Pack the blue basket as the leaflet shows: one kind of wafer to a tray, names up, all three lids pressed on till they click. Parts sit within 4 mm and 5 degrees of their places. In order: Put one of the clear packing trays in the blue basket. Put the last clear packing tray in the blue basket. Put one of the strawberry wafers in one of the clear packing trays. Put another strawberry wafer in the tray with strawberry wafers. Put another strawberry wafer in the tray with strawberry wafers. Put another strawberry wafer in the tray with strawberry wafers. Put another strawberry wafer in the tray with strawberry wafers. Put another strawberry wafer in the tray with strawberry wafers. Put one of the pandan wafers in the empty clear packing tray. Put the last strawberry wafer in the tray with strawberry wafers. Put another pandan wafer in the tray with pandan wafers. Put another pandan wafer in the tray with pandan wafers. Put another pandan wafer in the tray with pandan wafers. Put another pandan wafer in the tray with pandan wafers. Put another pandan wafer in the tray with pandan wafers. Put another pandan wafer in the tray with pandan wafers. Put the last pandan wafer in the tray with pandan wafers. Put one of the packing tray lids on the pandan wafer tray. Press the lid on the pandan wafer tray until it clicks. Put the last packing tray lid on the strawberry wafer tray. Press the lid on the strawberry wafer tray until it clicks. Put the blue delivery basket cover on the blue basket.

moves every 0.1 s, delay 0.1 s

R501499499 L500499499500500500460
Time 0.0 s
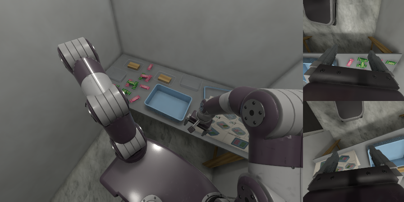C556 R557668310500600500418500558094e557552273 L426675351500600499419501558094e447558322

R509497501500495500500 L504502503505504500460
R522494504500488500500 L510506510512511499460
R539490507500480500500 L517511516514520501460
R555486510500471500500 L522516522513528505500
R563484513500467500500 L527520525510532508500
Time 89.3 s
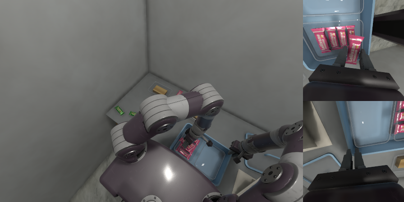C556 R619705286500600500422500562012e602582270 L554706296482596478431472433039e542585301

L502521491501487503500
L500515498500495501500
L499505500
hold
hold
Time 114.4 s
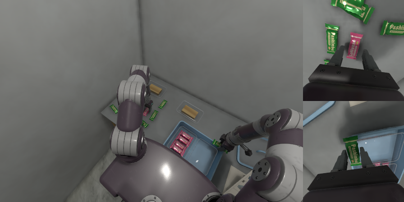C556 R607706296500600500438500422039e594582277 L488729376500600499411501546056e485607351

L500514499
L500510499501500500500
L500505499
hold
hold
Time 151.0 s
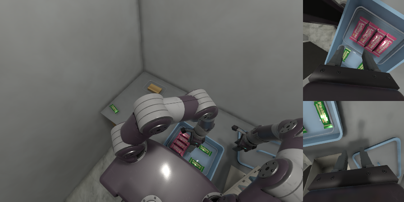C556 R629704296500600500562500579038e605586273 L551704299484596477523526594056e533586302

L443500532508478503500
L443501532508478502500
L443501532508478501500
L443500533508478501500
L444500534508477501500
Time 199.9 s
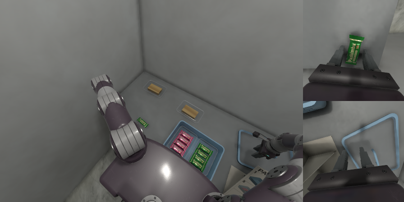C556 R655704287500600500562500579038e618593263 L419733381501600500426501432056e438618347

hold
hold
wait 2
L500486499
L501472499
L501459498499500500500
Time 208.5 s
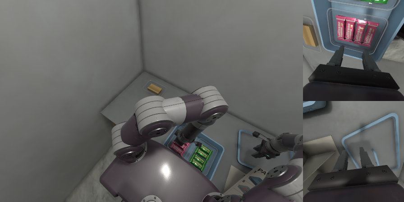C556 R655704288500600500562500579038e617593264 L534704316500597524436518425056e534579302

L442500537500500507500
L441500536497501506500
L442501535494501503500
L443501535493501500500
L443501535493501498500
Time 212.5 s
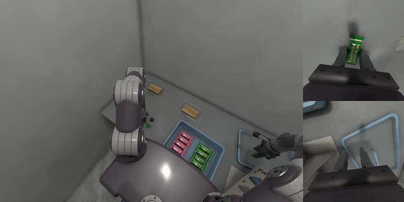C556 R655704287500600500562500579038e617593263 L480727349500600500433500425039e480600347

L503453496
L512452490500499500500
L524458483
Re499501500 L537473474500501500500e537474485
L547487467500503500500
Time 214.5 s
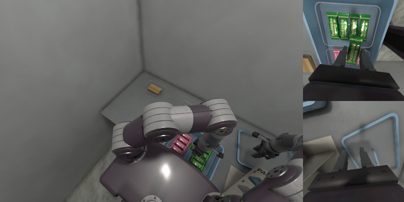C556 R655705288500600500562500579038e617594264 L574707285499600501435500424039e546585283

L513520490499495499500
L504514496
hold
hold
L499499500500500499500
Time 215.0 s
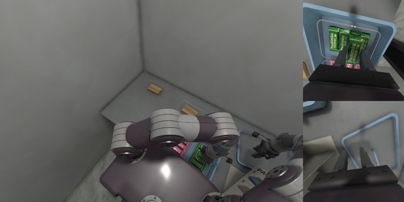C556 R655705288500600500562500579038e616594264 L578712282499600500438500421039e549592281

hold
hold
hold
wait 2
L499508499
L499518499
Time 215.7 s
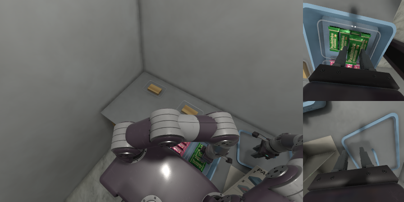C556 R655705288500600500562500579038e617594264 L578714282500600500438500421039e549593281

L499523499
L499523499
L499517500
L499510500
L499507500
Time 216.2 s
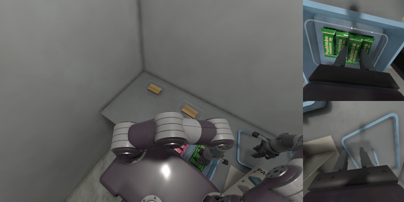C556 R655705288500600500562500579038e616594264 L578724282500600500438500421039e551603281

L499505500
L498502500
L498501500500500500503
hold
hold
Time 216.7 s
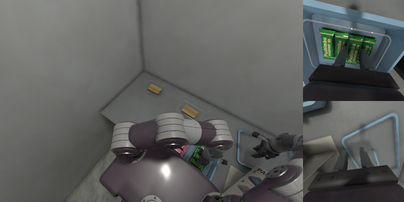C556 R655705288500600500562500579038e617594264 L578726282500600500438500421042e551604281

hold
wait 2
L498491499
L498483499
L499486500
hold
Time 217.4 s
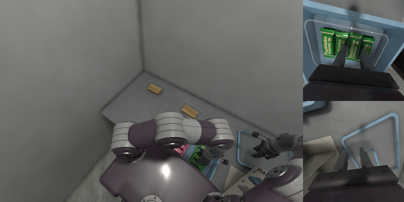C556 R655705288500600500562500579038e616594264 L578722282500600500438500421042e550600281

hold
L499499500500500500471
hold
hold
hold
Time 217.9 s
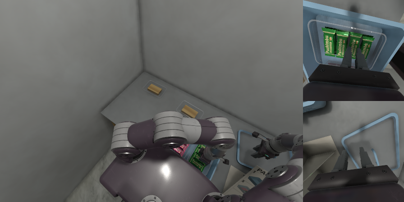C556 R655705288500600500562500579038e616594264 L578721282500600500438500421013e550600281

L499500499
L500506499
L501510500
L500507500
hold
hold
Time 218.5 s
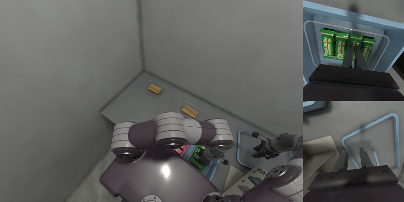C556 R655705288500600500562500579038e616594264 L579724282500600500438500421013e551603281

hold
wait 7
L498500500
L498501500500499500500
L498502500
hold
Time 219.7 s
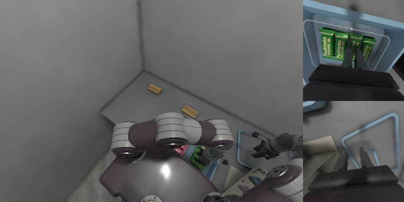C556 R655705288500600500562500579038e617594264 L578725282500600500439500421013e551603281

L499500499
hold
L499500500
hold
L499500500
hold
hold
L499500500
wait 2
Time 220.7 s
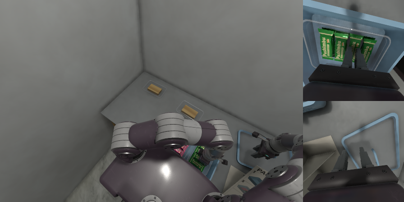C556 R655705288500600500562500579038e617594264 L578726282500600500439500421013e551604281

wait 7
L498500500
hold
L497500500
L496500501
hold
hold
L498500500
L498499500
L498498500
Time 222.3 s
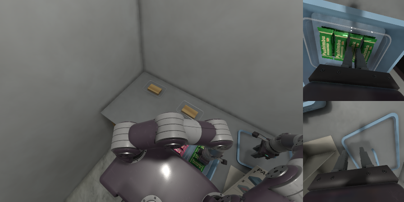C556 R655705288500600500562500579038e617594264 L578726282500600500439500421013e551604281

L499493500
L499488500
L499482499
L499478499
L499484500
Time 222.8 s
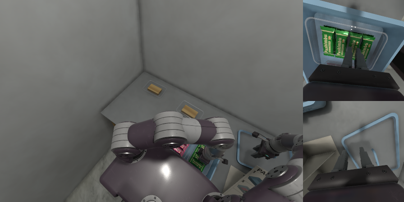C556 R655705288500600500562500579038e616594264 L578719282500600500439500421013e550597281

hold
hold
hold
hold
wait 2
R490499508500492500486 L498487501500501499500
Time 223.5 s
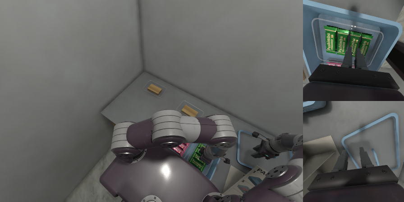C556 R654705288500600500560500580038e616594264 L577717282500600500439500421013e549596281

R480499518500484500500 L496475505500503499500
R469498529500474500500 L486472519500507500500
R461498538500466500500 L477476534501513501511
R456499542500463500500 L470485546501518500500
R456500542500463500500 L467495551500520500500
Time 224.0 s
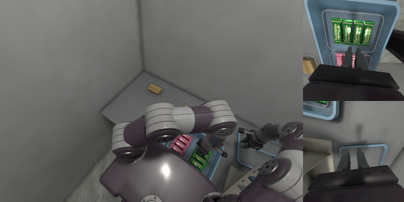C556 R635705306501600500507500600024e607592275 L567705299501600500423501437024e544583291

R456499542500462500500 L466500553500520501500
R457499542500462501500 L466500553501521501500
R457499542500463501500 L466499553502521500500
R455499542500463500500 L465500553501521500500
R456499542501462500500 L465500553501521501500
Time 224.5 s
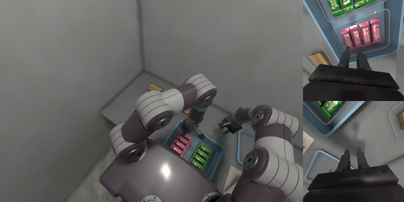C556 R614705327501600499446501584024e591595288 L551705324501600499406501467024e533581314

R456499542500462501500 L465500554501521501500
R457499541500463501500 L466500553501520501500
R459499539501465501500 L466500553502520501500
R466499531501471501500 L466499553502521501500
R477499521500480500500 L468499550501520501500
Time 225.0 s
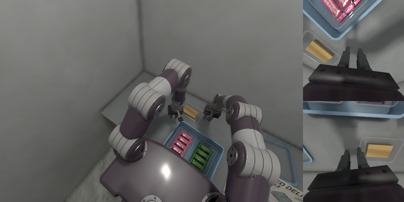C556 R591705348500600500404501529024e577602297 L532705356501600500400501510024e518583333

R488499511500489500500 L474500540501516501500
L482500527501511500500
L491499514501506500500
hold
L500499500501500501500
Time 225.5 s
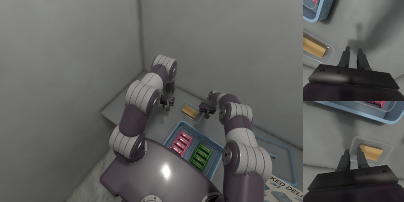C556 R590705350500600500403501523024e575604298 L525706366501600500403501524024e510585340

hold
L500499499
hold
hold
R501499498 L501499498
hold
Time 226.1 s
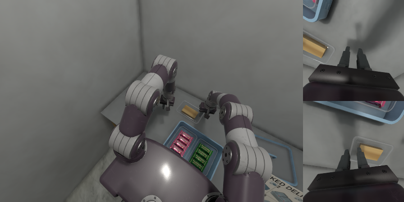C556 R590705350500600500403500523024e575604298 L525706366500600500403500524024e511585339

R501499498 L501499498
hold
hold
hold
B501503496
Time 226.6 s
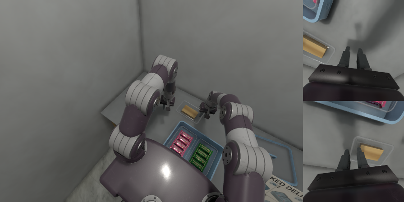C556 R590705350500600500403500523024e575604298 L526706366500600500403500524024e511585339

B503513485
B507526470
B511538455
B514547444
B516554436
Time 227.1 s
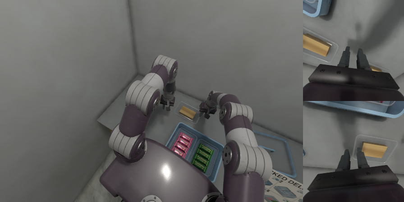C556 R590705351500600500403500523024e575604299 L525706366500600500403500524024e511585340

B518557432
B518557432
B517554435
B514547443
B511537455
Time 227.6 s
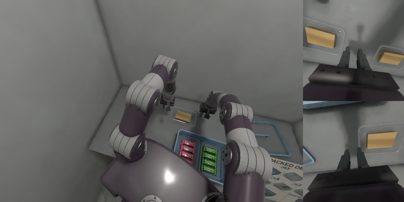C556 R591706350500600499403501523024e576604297 L526706365501600500403501524024e512585338

B507526469
B503513485
hold
hold
R500499498
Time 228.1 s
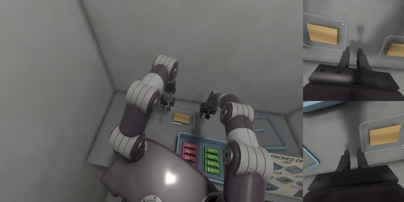C556 R590705350500600500403500523024e576604298 L526705365500600500403500524024e511585339

hold
hold
hold
hold
hold
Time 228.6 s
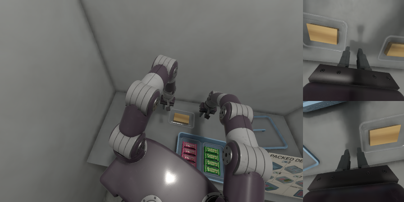C556 R590706350500600500403501523024e576604298 L526706366500600500403500524024e511585339

hold
hold
hold
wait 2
R498509497 L502509495
R497520496 L504520493500499500500
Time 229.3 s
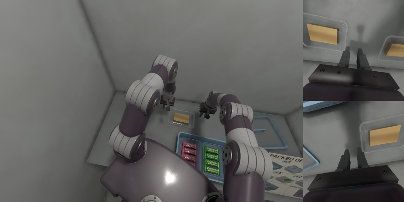C556 R590709350500600499403500523024e576605299 L526709365500600500403500523024e512586340

R498531496500499500500 L503530495
R500537498 L501536497
R500536499 L500535498
R500529499 L500529499
R499521498 L500521499
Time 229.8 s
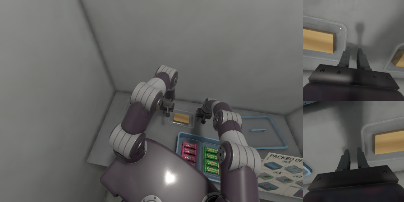C556 R589725349500600499403500522024e575623298 L527725364500600500403500523024e514602342

R499514498 L500514499
R497506499 L503506498
R495501500 L505501497
R494499501 L507499498
R494499500 L506499498
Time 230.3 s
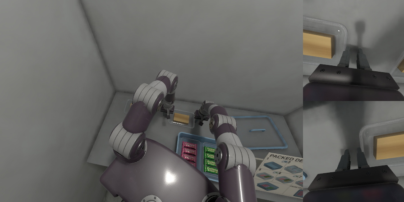C556 R588729349501600499402501522022e574627298 L528729363500600500403500523023e516606342

R494499500 L506499498
hold
L505499499
hold
R495498500 L505498499
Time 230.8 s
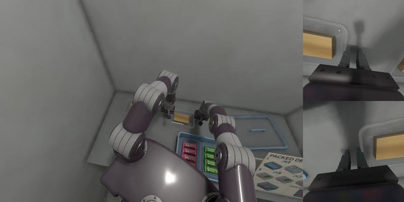C556 R588729349502600499403502522022e574627298 L528729363499600500403499522022e516606342

R495491500 L505491499
R494482501 L505482499
R494474500 L505473499
R494469500 L505468499
R494467499 L505465499
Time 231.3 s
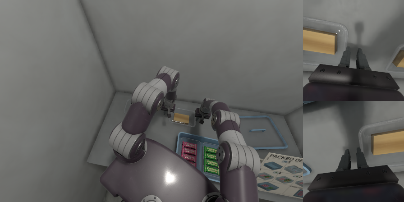C556 R588719349502600499403502522022e574616299 L528720363499600501403499523022e515597340

R495467498501501502500 L506466498500501499500
R497470487501505502500 L510470496500505499500
R499475474501510502500 L515474492499510498500
R500485459500516502500 L522484487499516498500
R501493449500520503500 L528493484500520498500
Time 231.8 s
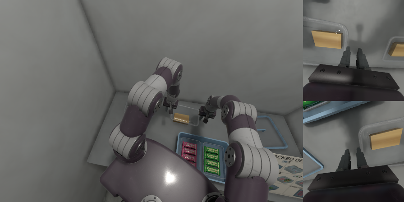C556 R590706339503600500407502536021e576596295 L532706360499600500407499536022e517585336

R501498445500521503500 L532497482500522498500
R500499446500522502500 L534498480500522498500
R498499448500522502500 L535499478500522498500
R497498449499522502500 L536499477500522497500
R496498452499521502500 L537498475500522497500
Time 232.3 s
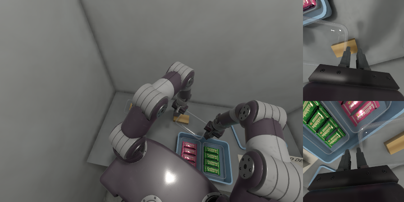C556 R591706308502600500429502570021e580584285 L548706352498600500429498570022e527586329

R496498453499521501500 L538499473500522497500
R496498455499522500500 L539499470499522497500
R495498458499522500500 L538499469499522497500
R494497460499522500500 L539499467499522497500
R492497461499521500500 L538499465498521498500
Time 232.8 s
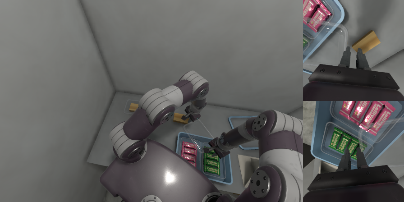C556 R590705279503600494467507594021e581580272 L569706338498600502467498594022e537589318

R492498464498521500500 L538500464498521498500
R493498467497521500500 L538500462498521498500
R494498468497522500500 L537500461498521499500
R494498470498521500500 L536500459498521499500
R495499473498520500500 L534502458497521499500
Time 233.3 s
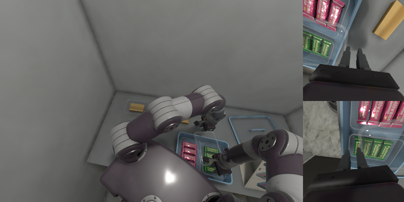C556 R586705259499599485506515599022e579580259 L590706320499600502506498600022e547594305

R496501477498519500500 L531504460497519499500
R498507487500513499500e508507498 L519510472498512499500
R500512498501506499500e508511503 L507514484498506499500e504509494
R501508504 L500510491
hold
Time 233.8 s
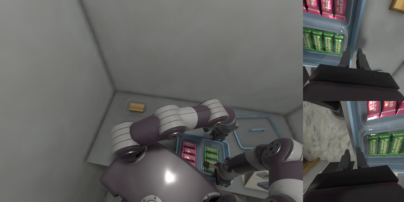C556 R584709252496598481521520596022e582584257 L598710312501600502522498597022e552601299

hold
hold
L497500495498500501500
hold
hold
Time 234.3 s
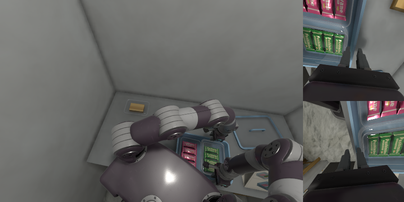C556 R584709252496598481522519596022e582584257 L599710312501600502522498598023e552601299

hold
R502498507
hold
R503499507 L497501495
R508503506503500499500 L501506494
R513507505e511507501 L506511493e501508499
R513512505 L507515493498501501500
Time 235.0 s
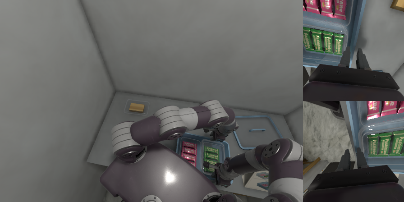C556 R586711251496598481521519596022e585586258 L600711312501600502522498598023e554605299

R511515505 L506518493
R508513505 L503516493
R506508506e504508501 L500511494e496519497
R505506506e506506504 L499509494
R505505506 L499508494
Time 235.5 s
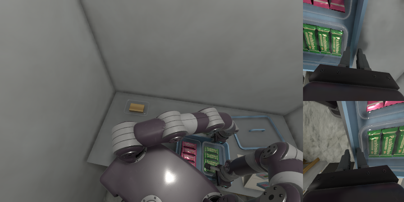C556 R589718251496598481522519596022e588593258 L604719311500600502523498597023e553616298

R504503506
hold
L497503495
R503498507
hold
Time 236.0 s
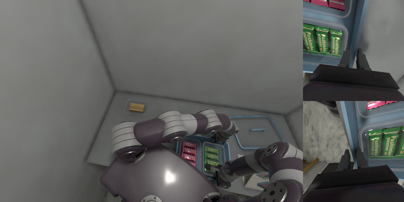C556 R590719251496598481522519596022e589593258 L604720311500600501523499597023e553617298

R503496507 L497501495
R503489507 L497494495
R503483507 L497487495
R502481506 L496483494
R502483506 L496484494
